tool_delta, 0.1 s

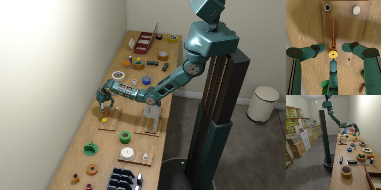R -243 1194 1232, 0 100 0, 79 0 -62, 42, tips 0 -29 152, 25 15 152, -26 15 153. Base. Camera 1290, 1 66 75, 100 -1 0

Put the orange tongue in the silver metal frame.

R501501522500500500491t500505500i496498500m504497500 B500500500
